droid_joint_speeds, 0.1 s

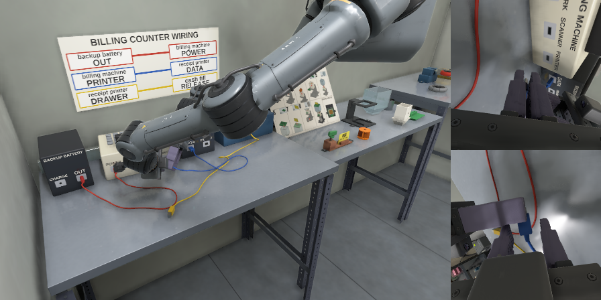R joints 26 1 -26 64 -52 -39 76, 545 64 72, 23 60 -76, 9 -79 -60, 40. L joints 52 24 -75 49 -46 26 -68, 578 75 74, 9 -79 -60, 7 -60 80, 9. Torso joints 588. Base. Camera 250 851 560, 12 -88 -46, -99 -13 -1

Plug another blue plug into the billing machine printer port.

[0.00, 0.00, 0.00, -0.01, 0.00, 0.02, -0.01, 1.00, 0.00, 0.00, 0.00, 0.00, 0.00, 0.00, 0.00, 1.00, 0.000, 0.000, 0.000, 0.00]
